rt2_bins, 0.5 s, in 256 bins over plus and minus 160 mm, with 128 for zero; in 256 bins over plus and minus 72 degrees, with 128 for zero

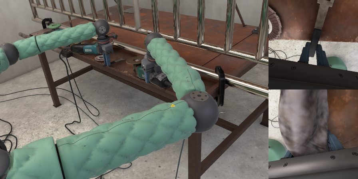R 901 67 37, 12 22 -97, 95 -30 5, 64. L 888 419 27, 0 0 -100, -19 -98 0, 18. Camera 81 -756 678, 55 66 -51, 72 -68 -11

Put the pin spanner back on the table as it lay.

0 128 128 128 128 128 128 129 141 136 128 128 128 91 254
